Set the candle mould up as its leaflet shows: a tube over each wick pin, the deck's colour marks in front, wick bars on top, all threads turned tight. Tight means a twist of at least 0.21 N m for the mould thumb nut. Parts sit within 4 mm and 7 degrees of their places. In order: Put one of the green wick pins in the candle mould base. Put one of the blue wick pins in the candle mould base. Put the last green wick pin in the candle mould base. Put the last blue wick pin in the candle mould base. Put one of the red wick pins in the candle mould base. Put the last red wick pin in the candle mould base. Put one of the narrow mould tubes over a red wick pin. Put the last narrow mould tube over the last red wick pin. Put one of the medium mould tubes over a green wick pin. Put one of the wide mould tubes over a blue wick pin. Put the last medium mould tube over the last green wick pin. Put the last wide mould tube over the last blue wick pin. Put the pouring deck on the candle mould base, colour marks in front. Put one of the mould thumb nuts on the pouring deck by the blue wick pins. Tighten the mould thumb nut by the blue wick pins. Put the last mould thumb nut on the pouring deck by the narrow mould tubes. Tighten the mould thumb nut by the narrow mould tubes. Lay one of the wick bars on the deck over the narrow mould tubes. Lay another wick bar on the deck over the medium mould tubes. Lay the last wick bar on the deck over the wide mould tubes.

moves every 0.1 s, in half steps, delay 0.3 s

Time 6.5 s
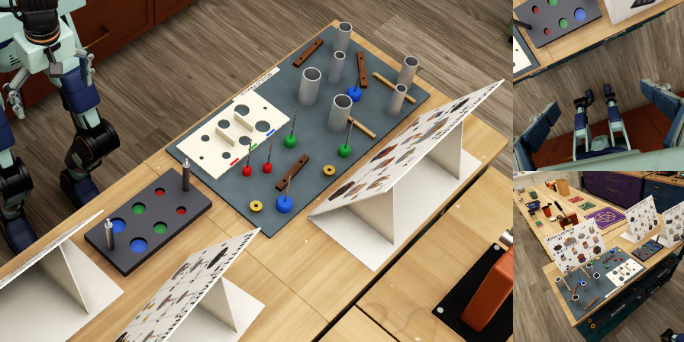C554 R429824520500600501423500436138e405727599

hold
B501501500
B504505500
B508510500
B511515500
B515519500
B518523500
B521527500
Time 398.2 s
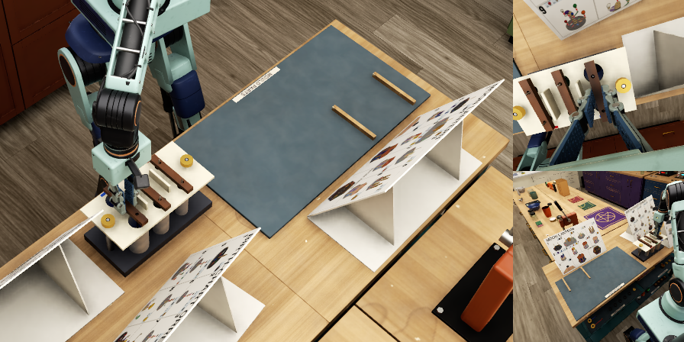C554 R468851479500600500432500426015e477748559

R500502500
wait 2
R500502500502500498510
hold
R500502500500500500500
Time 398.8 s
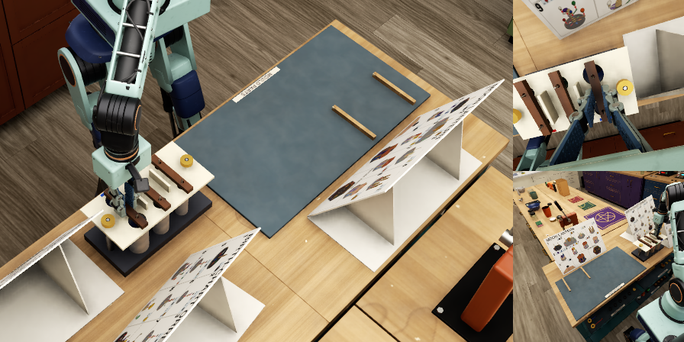C554 R468852479500600500432500426015e477749559

hold
R502490502
R500468500
R500448504500500500534
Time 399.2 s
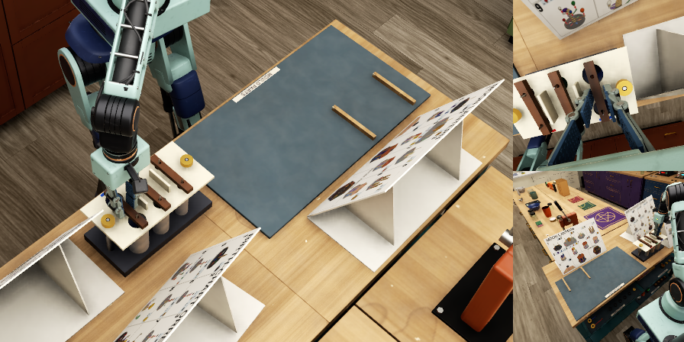C554 R468852479500600501432501426025e477749558

R500440512
R499444530
R496454558
R496460580
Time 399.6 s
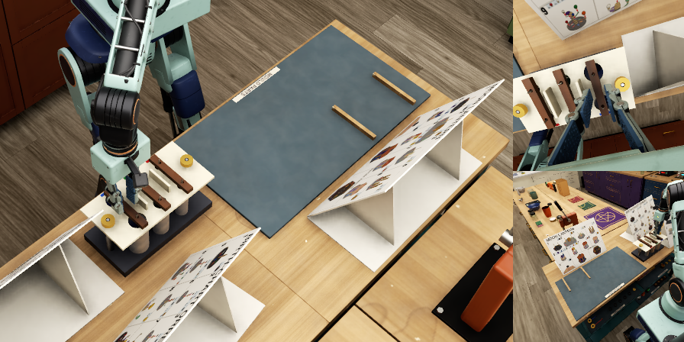C554 R468845480500600501432501426028e476746562

R495460592500500500500
R495462592
R496464588
R496470574
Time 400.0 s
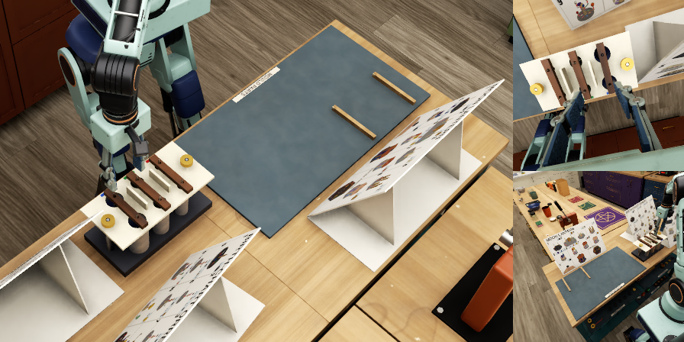C554 R467835493500600500432500426060e474734578

R496476556
R497486534
R500494514
hold
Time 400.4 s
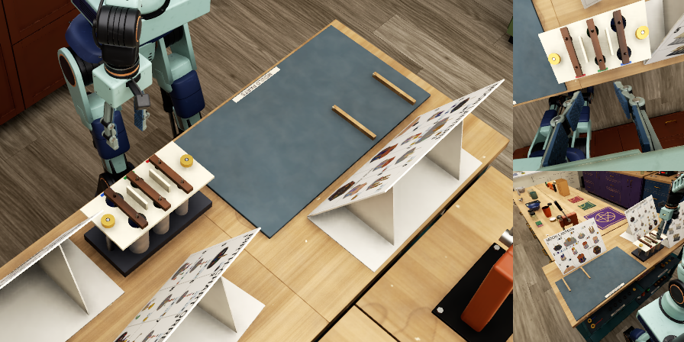C554 R466828511501600500432500426060e470726594

hold
hold
hold
hold
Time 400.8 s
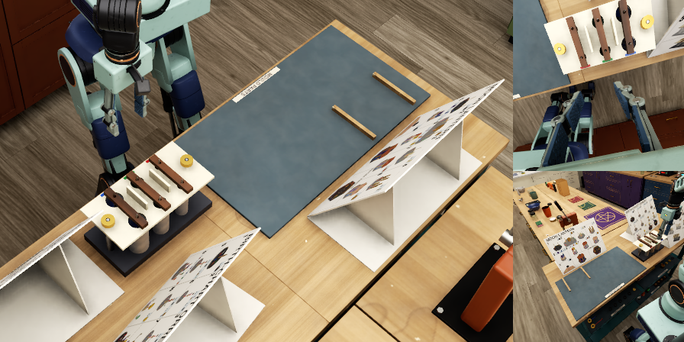C554 R466826514500600500432501426060e469726595

hold
hold
hold
hold
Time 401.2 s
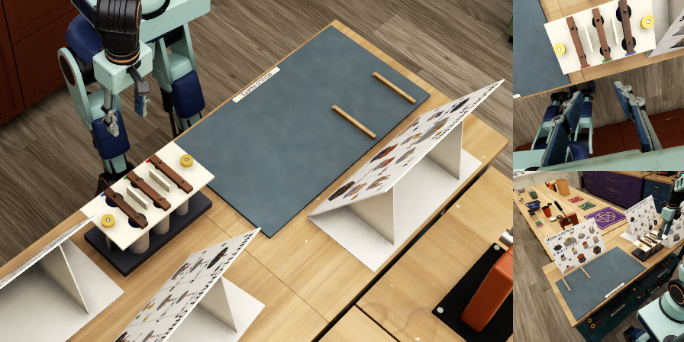C554 R466826514500600501432501426060e470726595

hold
hold
hold
hold
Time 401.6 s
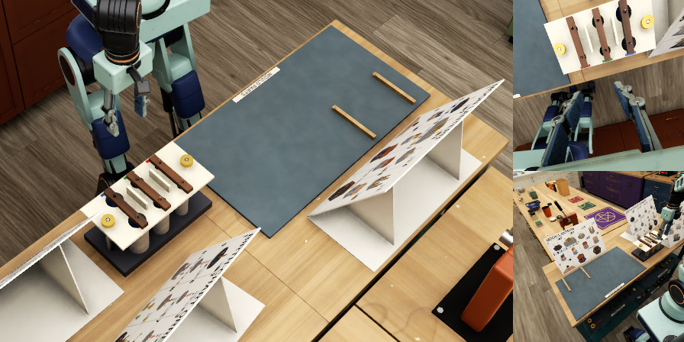C554 R466826514500600501432501426060e470726595

done
